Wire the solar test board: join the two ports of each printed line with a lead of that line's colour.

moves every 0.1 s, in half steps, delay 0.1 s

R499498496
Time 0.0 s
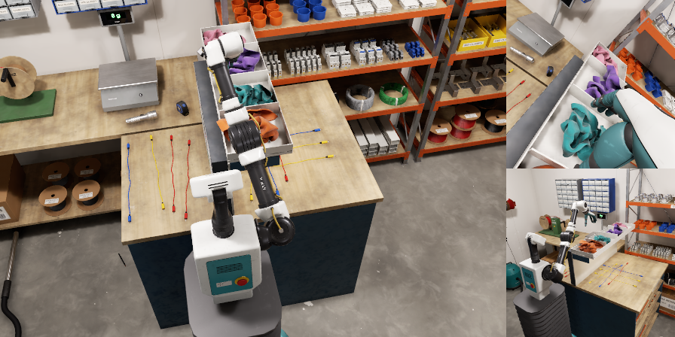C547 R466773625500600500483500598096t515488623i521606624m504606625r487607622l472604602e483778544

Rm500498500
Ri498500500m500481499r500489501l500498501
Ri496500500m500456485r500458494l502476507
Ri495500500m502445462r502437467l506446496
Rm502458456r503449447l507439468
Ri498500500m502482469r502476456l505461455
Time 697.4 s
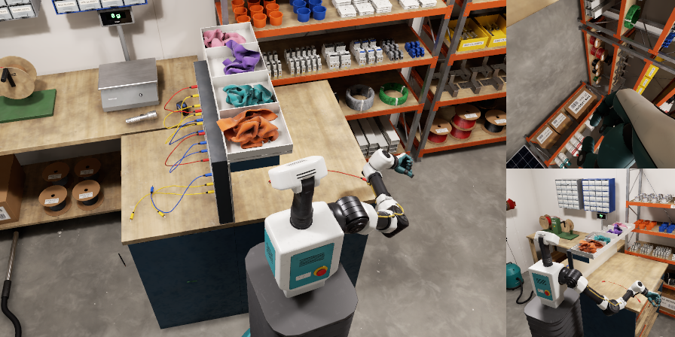C547 R661901607585543470514536592007t518531606i518563608m506543574r490540566l478539560e615869520

R380522539525518504500
R382522539525518504500
R384522538525518506500
R384520538530520506500
R391518533532524505500
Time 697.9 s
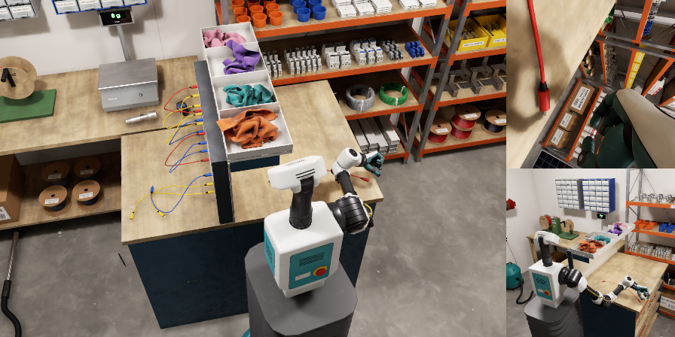C547 R630907618577554468529515594007t518531606i518563608m506543574r490540566l478539560e588878530

R421512522529522504500
R459504511523516504500
R486500503514510503500
hold
hold
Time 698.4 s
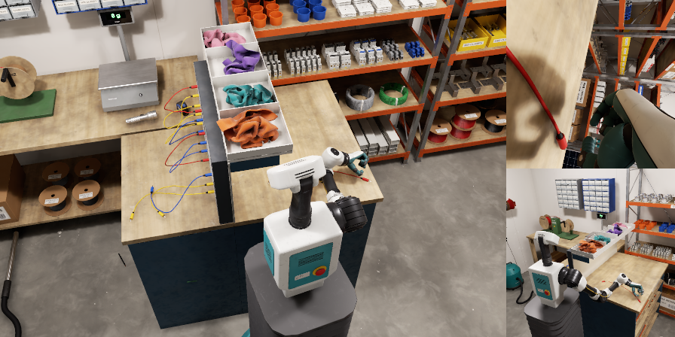C547 R615911622570564468543498590007t518531606i518563608m506543574r490540566l478539560e574878536

hold
R502494487504502501500
R505494479508504504500
R508500474508504504500
R506506476508504504500
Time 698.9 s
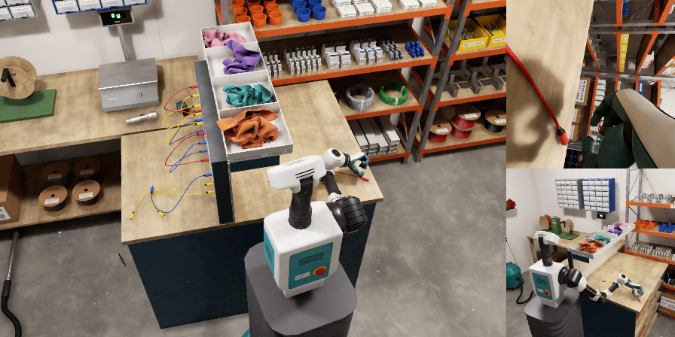C547 R616911620569566469545495589007t518531606i518563608m506543574r490540566l478539560e575879534

R503506484
hold
hold
R497504499
R497514497500502500500
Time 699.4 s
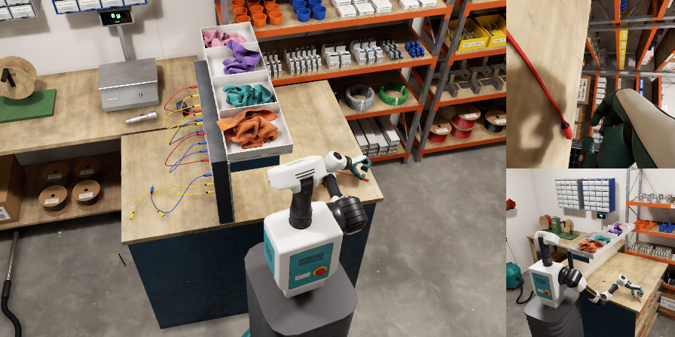C547 R616912618568567470546493589007t518531606i518563608m506543574r490540566l478539560e577881531

R497522497502504499500
R497526499502506499500
R497528499500506500500
R499526498
R499520496
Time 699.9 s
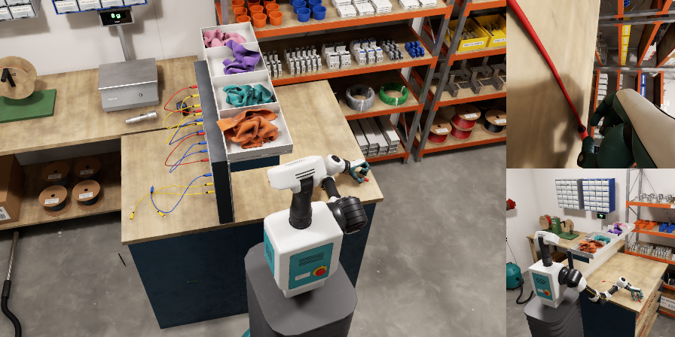C547 R616919618566567467550493587007t518531606i518563608m506543574r490540566l478539560e575880532

R499512496
hold
Rt500499501
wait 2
Rt501504501i500495500
hold
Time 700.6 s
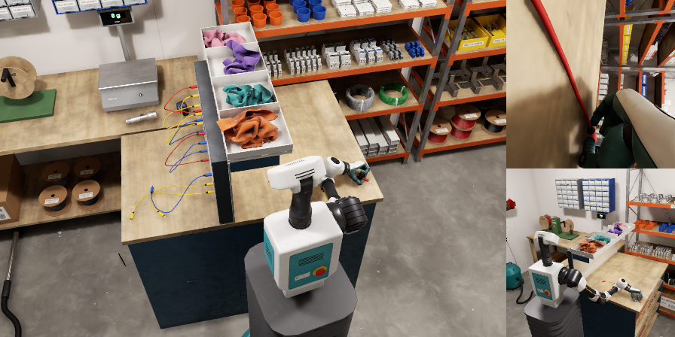C547 R616922618566568467550493587007t516531606i518563608m506543574r490540566l478539560e574880533

Ri500495500
Ri501495500
R501500497t501502498i501495497r500500499l501500499
Rt503512493i503486491m500500498r500500497l501501498
Rt504521486i505479484m500500497l501500497
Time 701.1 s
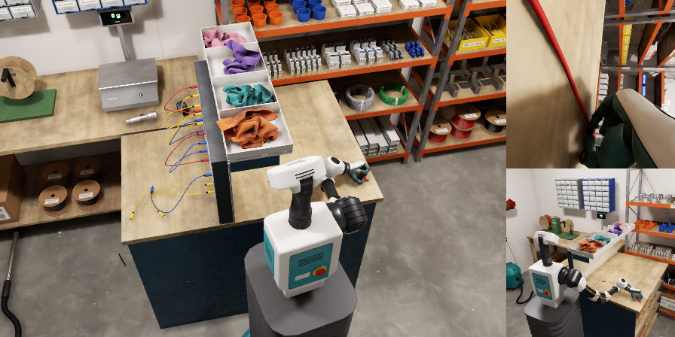C547 R616922618566567468550493587002t517534606i518558608m506543574r490541566l479539559e574880533

Rt504524484i505478483m500500497r500500497l501500497
R499492496t504525484i505476483m500500497r500500497l501500497
R499482496m500500497r500500497
R499452496499496496500t504523484i505477483m500500497r500500497l500500498
R497416497495488491500t503520487i504481486m500500497r500500497l500500498
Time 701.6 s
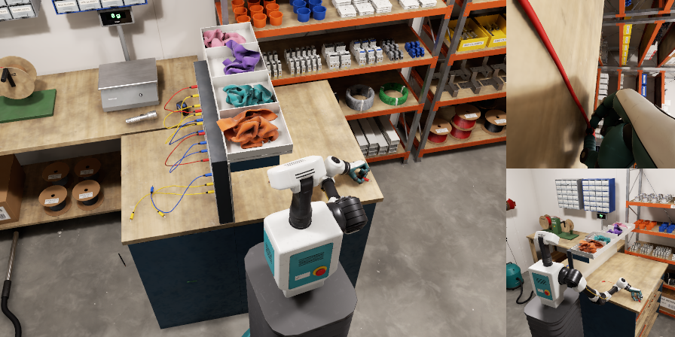C547 R616920617566567467549493587001t517535606i519558609m506543569r490540561l479539555e574880532

R494388494490480484500t503516490i503485489m500500497l500500498
R488376490485472476500t502512493i502488492m500500497r500501497l500501498
R484374487483466470500t502515491i503486490m500500497l500501498
R484374487483462470500t502518489i504484488r500501498
R486374484480462469500t502520487i504481486m500501498r500501498l500501499
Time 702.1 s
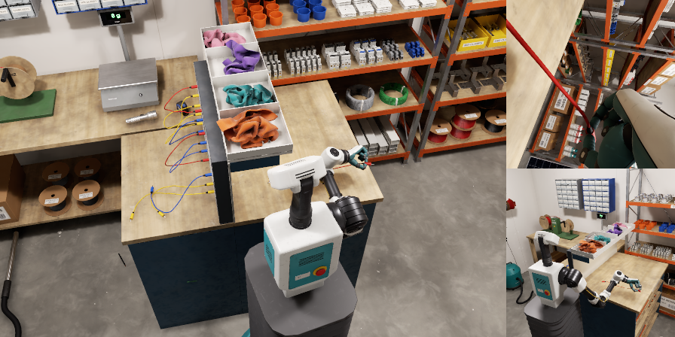C547 R614890616584550479527496596001t518534606i519558608m506543564r490541557l479540552e578883528

R485374482480462469500t503522485i505479484
R483376483480464469500t503525483i505477482m500501499r499501499l500501499
R482374481482462468500t503524483i505478482r499502499
R482374479481462466500t503522486i505480485
R482378479480462469500t502518489i503483488m500501499r500501499l500501499
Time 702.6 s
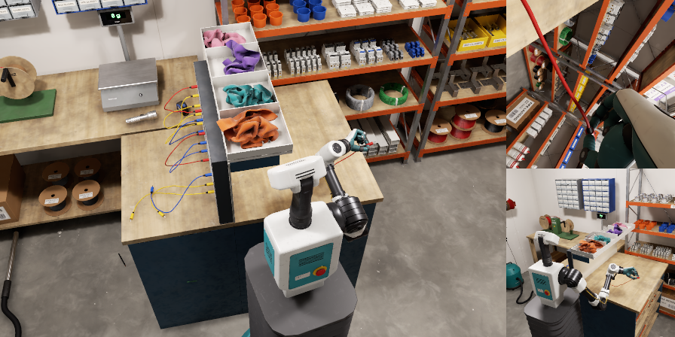C547 R611857613597523505493510599002t517535606i519558608m506545563r490543556l478541551e583883525

R482378479480462469500t502514492i503487491m500501498r500501499
R481374477479460467500t501512493i502488493m500501499
R481378477479462467500
R484384478480464469500
R484394480483466472500
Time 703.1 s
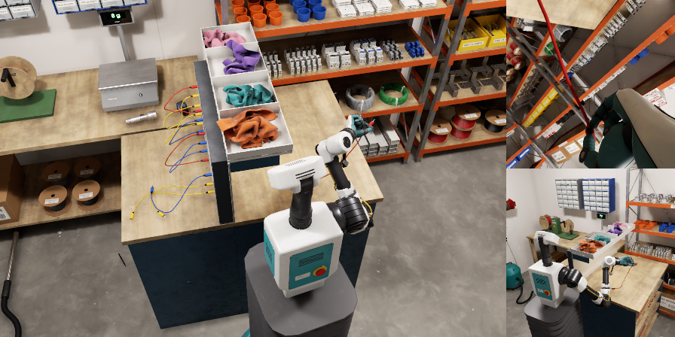C547 R606825609593499537466533588002t518534607i518557608m506546561r490544555l478542550e588878530

R487406481485470476500t501514492i503487492m500499501r500499501l501500501
R488424485489476481500t501513492
R489436487490480484500t501512493i503488492
R490446489491482486500
R492450490493484488500
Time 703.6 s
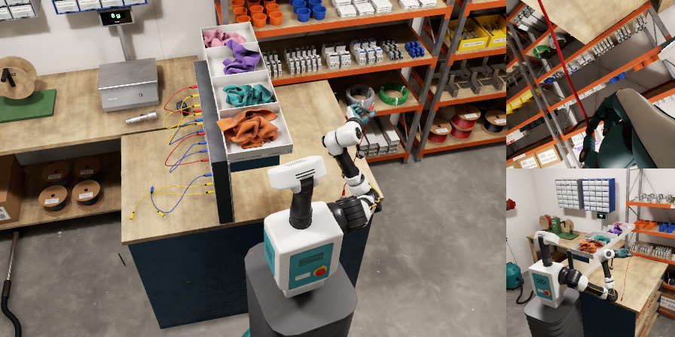C547 R603804606580488558454550573002t518534606i518557608m506545562r490543556l478542551e596866541

R493454492494486489500
R492458490494486489500
R490458491494486489500
R490458491494486489500
R488444491490482484500
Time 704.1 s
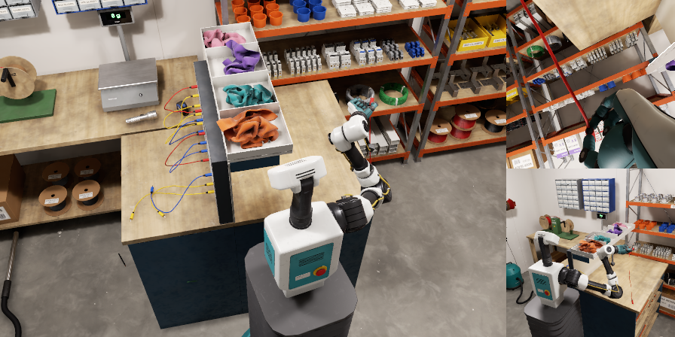C547 R602794605570484569451559564002t518534606i518557608m506545562r490543556l478542551e604856545

R487424488485474478500
R486408486483464472500t501514492i503487492
R489406483480460469500
R492426484482464473500t501516490i503485489
R490454491489472481500i503485490
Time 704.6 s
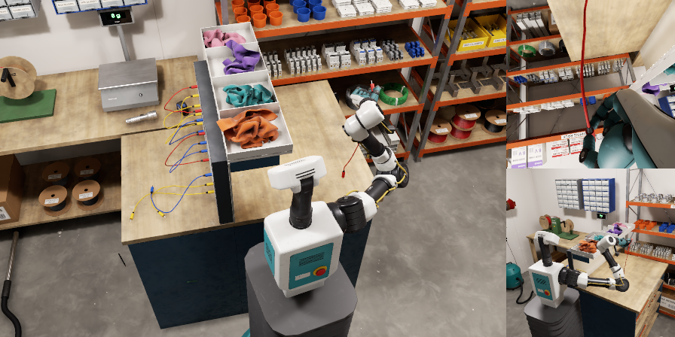C547 R600774602544482588452578540002t518534606i518557608m506545562r490543556l478542551e616835547

R491478499493484488500t500512493i502488492
R494490500t501513493i502487492
Ri499488492
Rt503511495i495490493
Ri502488492
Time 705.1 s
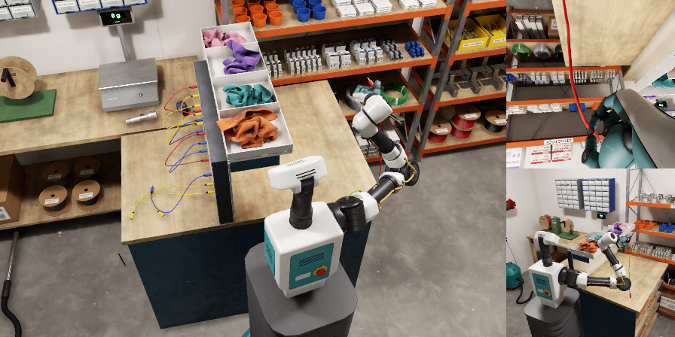C547 R599771601534483592454583532001t515535605i518558609m506545562r490543556l478542551e622827544

hold
hold
hold
hold
hold
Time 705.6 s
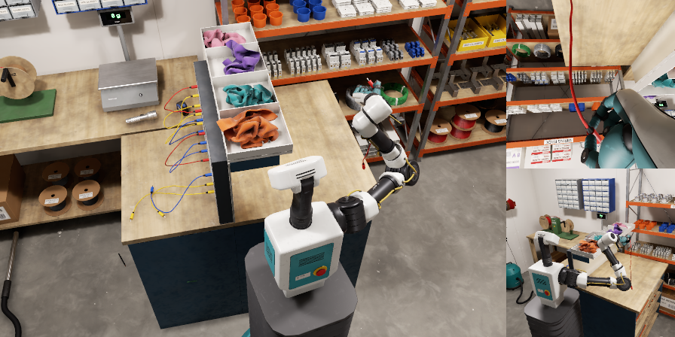C547 R599771601534483592454583532001t516535606i518558608m506545562r490543556l478542551e622827544

hold
hold
hold
hold
hold
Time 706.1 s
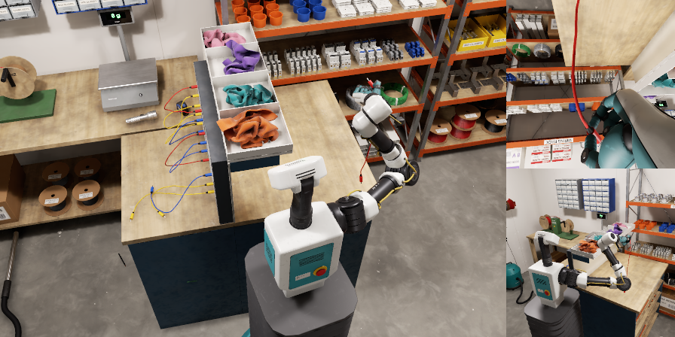C547 R599771601534483592454583532001t516535606i518558608m506545562r490543556l478542551e622827544

hold
hold
hold
hold
hold
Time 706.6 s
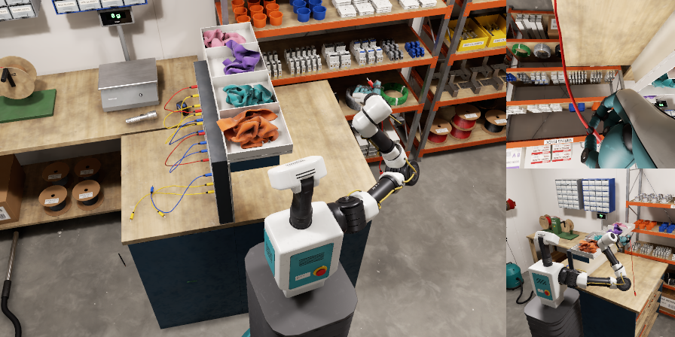C547 R599771601534483592454583532001t516535606i518558608m506545562r490543556l478542551e622827544

hold
hold
hold
Rt503511495
hold
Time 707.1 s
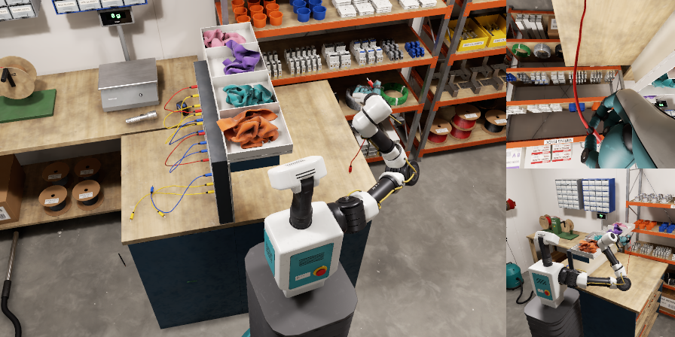C547 R599771601534483592454583532001t516535606i518558608m506545562r490543556l478542551e622827544

hold
hold
hold
hold
hold
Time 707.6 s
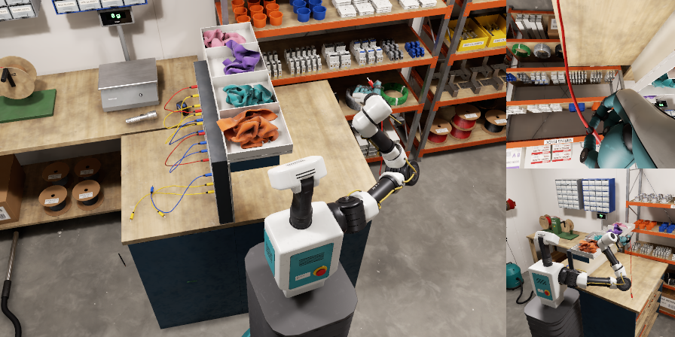C547 R599771601534483592454583532001t517535606i518557608m506545562r490543556l478542551e622827544

hold
hold
hold
hold
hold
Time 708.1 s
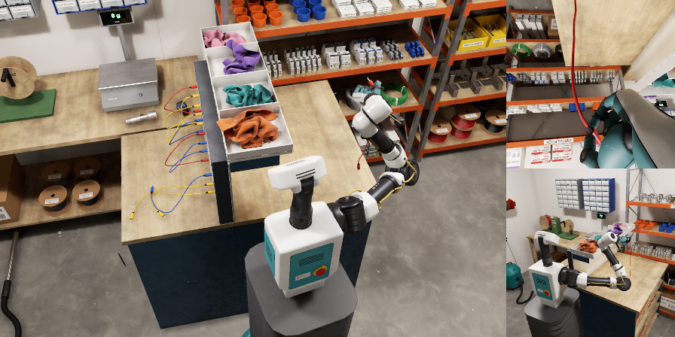C547 R599771601534483592454583532001t517535606i518557608m506545562r490543556l478542551e622827544

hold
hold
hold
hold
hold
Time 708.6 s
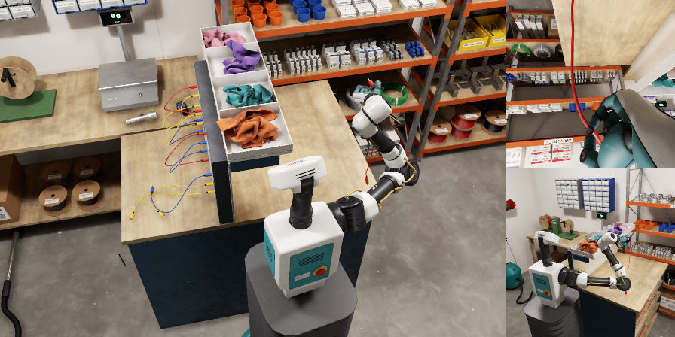C547 R599771601534483592454583532001t517535606i518557608m506545562r490543556l478542551e622827544

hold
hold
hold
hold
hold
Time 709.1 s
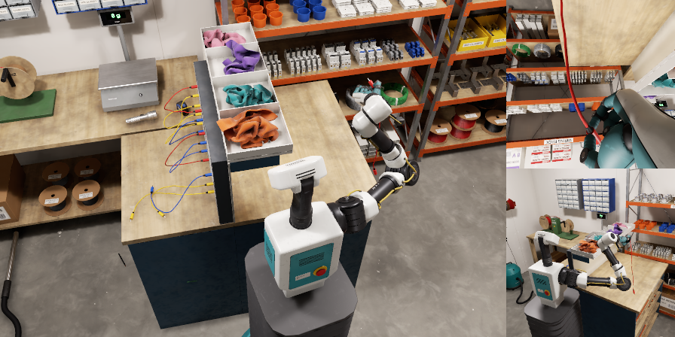C547 R599771601534483592454583532001t517535606i518557608m506545562r490543556l478542551e622827544

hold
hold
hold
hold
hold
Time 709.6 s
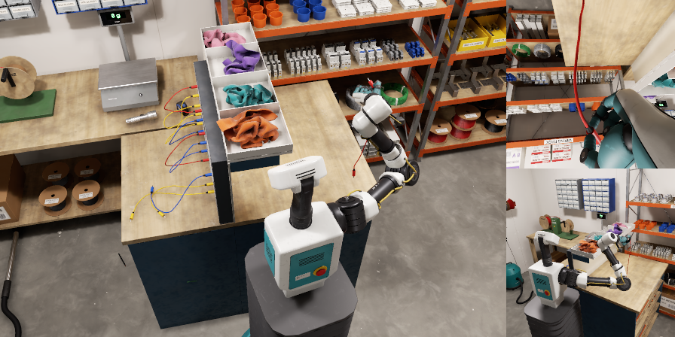C547 R599771601534483592454583532001t517535606i518557608m506545562r490543556l478542551e622827544

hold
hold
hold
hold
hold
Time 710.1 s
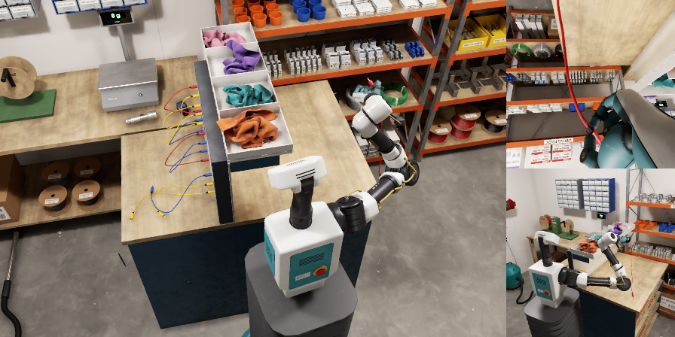C547 R599771601534483592454583532001t517535606i518557608m506545562r490543556l478542551e622827544

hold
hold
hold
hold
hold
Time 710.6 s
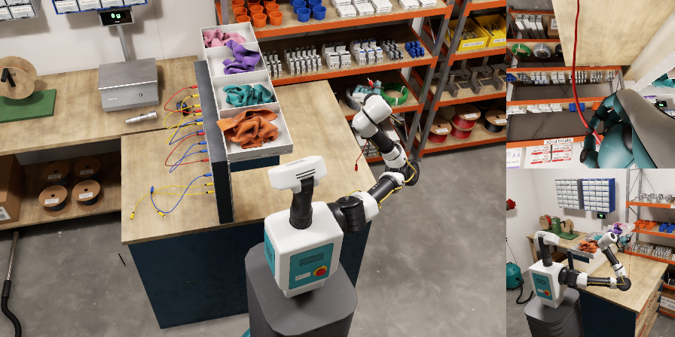C547 R599771601534483592454583532001t517535606i518557608m506545562r490543556l478542551e622827544

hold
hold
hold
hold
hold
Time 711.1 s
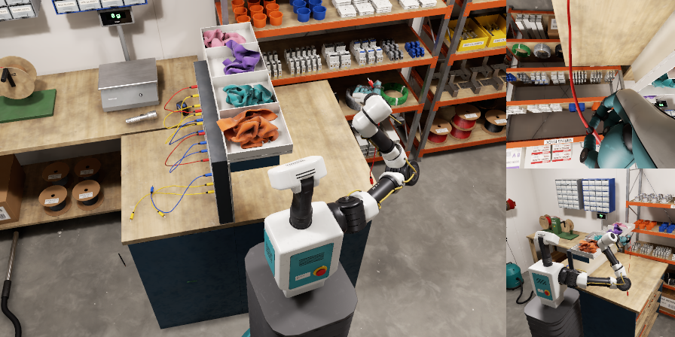C547 R599771601534483592454583532001t517535606i518557608m506545562r490543556l478542551e622827544

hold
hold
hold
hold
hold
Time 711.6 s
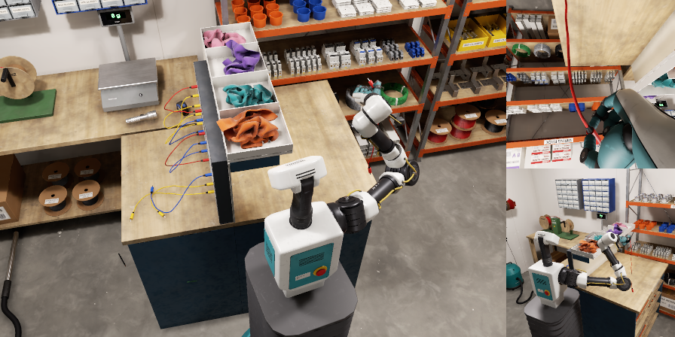C547 R599771601534483592454583532001t517535606i518557608m506545562r490543556l478542551e622827544

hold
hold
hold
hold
Rt502511495i503488491
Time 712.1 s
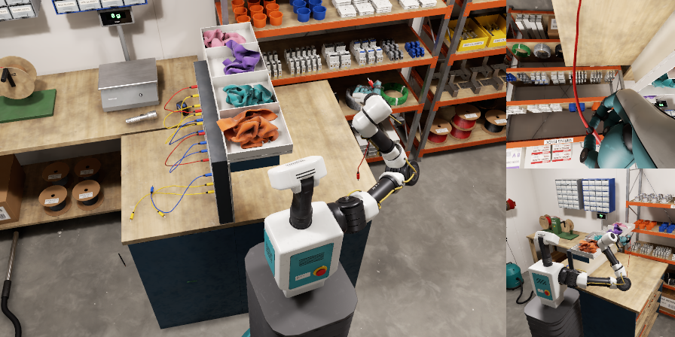C547 R599771601534483592454583532001t517535606i518557608m506545562r490543556l478542551e622827544

hold
hold
hold
hold
B500502499
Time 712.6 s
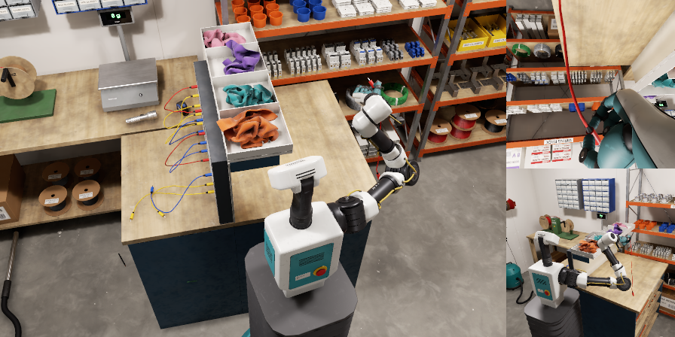C547 R599771601534483592454583532002t518534606i518557608m506545562r490543556l478542551e622827544

B499506498
B499510496
B499515494
B498519491
B498524490
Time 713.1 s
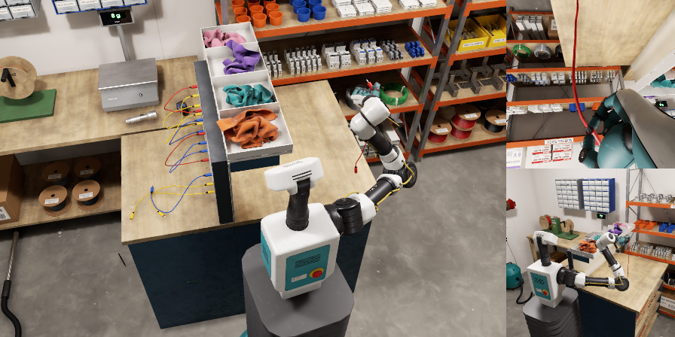C547 R597772598535483592454583533002t518534606i519557608m506545562r490543556l478542551e619827541

B497528488
B497532486
B497535485
B497540483
B496543482
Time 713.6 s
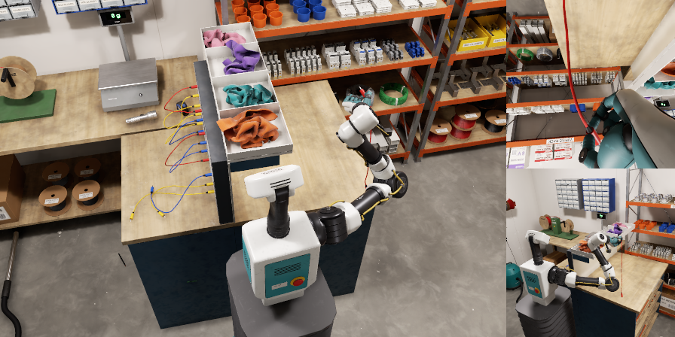C547 R588771588540483590456583535002t518534606i519557607m506545562r490543556l478542551e609827531

B496547480
B496550478
B496554477
B495556476
B495560474
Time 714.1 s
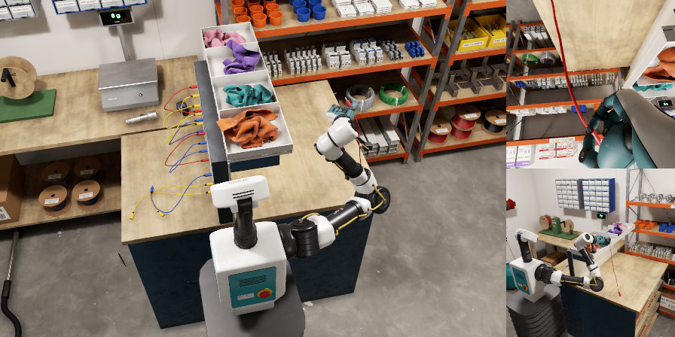C547 R573771573547483587459583538002t518534606i519557607m506545562r490543556l478542551e590827515

B495562473
B495565472
B495567472
B495568471
B495570470
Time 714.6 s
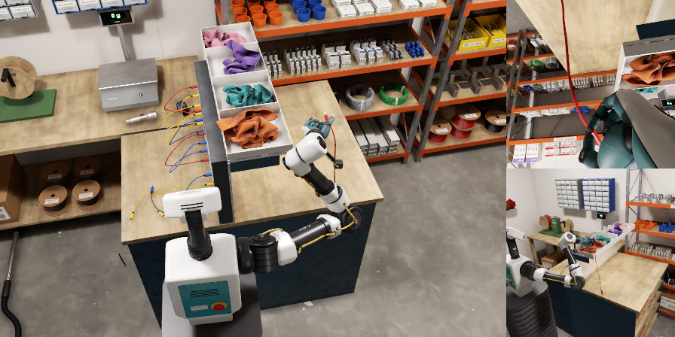C547 R552771555555483582463583542002t518534606i519557607m506545562r490543556l478542551e563827495

B495570470
B495571470
B495572469
B495573468
B495573469
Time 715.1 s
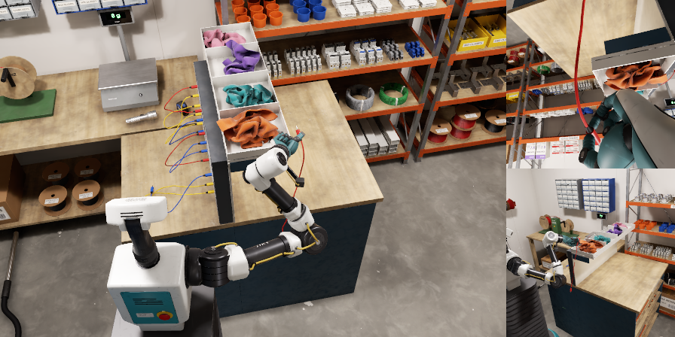C547 R526771537564483575468583546002t518534606i519557607m506545562r490543556l478542551e531827477

Rt500512495i503488493 B494573469
B494571469
B495571469
B495571470
B495570470
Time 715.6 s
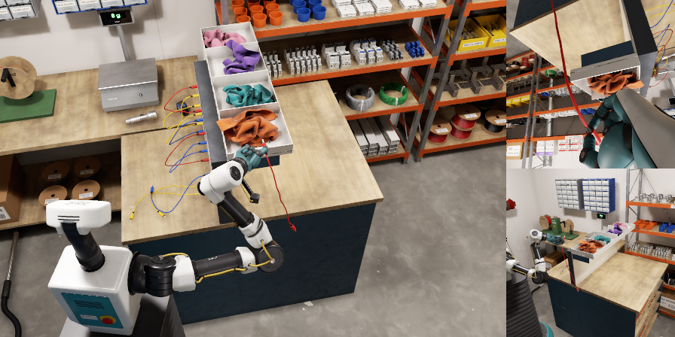C547 R499771522572483567474583550001t518535606i518557608m506545562r490543556l478542551e497827462

B495567471
B495565472
B495565473
B495562474
B495560474
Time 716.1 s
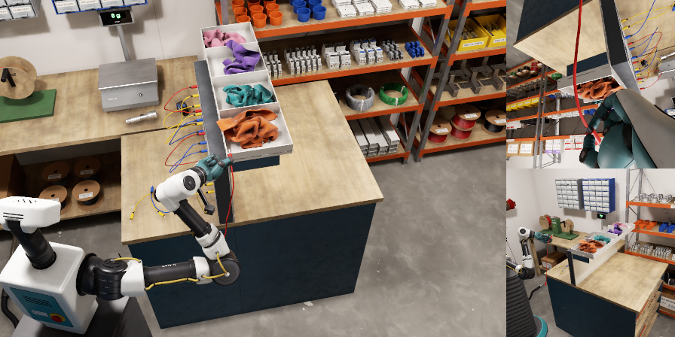C547 R472771512579483559479583552001t518535606i518557608m506545562r490543556l478542551e463827451

B495556476
B496553477
B496550478
B496546480
B496542482
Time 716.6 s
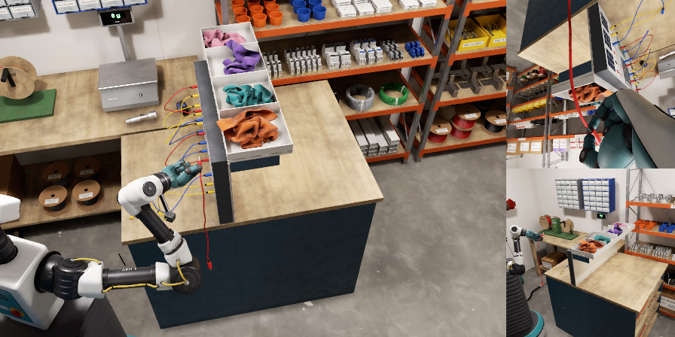C547 R449771506584483552483583554001t517535606i518557608m506545562r490543556l478542551e435827445

B497539483
B497536485
B497531487
B498527488
B498523490
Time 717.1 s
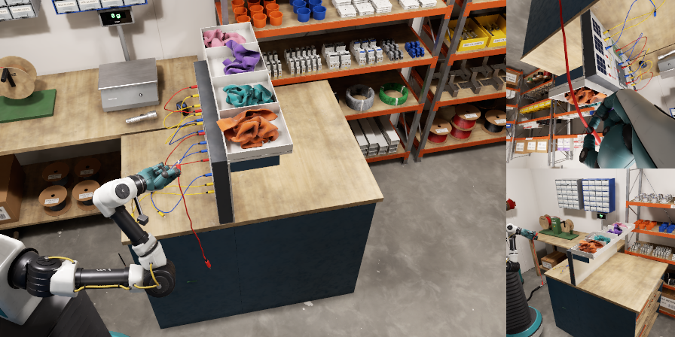C547 R434771503586483548486583554001t517535606i518557608m506545562r490543556l478542551e415827443

B498519492
Rt500511494 B498514494
B499509496
B500505498
B501503499
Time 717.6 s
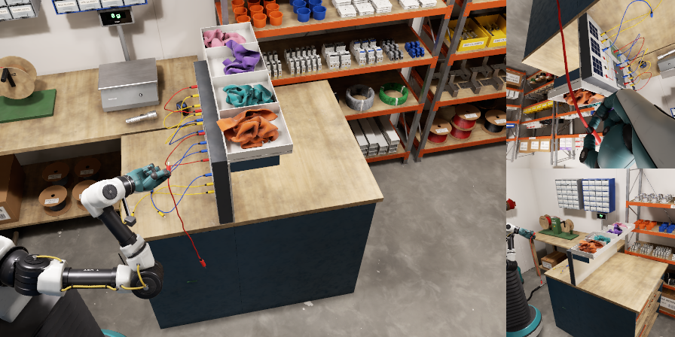C547 R427771501587483545488583555001t517535606i518557608m506545562r490543556l478542551e406827442

B504505498
B508510495
B512515492
B516521489
B520527486
